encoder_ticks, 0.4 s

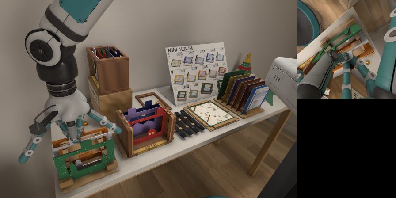R joints -7 52 85 0 43 60, 665 78 139, 0 -1 -100, 61 -79 0, 3, tips 0 -4 145, 113 -37 129, 7 10 147, -7 10 147, -113 -37 129. Torso joints 785. Camera 422 385 486, 12 -85 -52, -98 -17 5
1965,2640,3010,2044,2542,2729,3,0,-4,145,113,-37,129,7,10,147,-7,10,147,-113,-37,129,785

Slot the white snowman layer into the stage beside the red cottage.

1964,2614,3018,2045,2560,2729,0,0,5,139,113,-37,129,3,4,143,-5,7,145,-113,-37,129,785
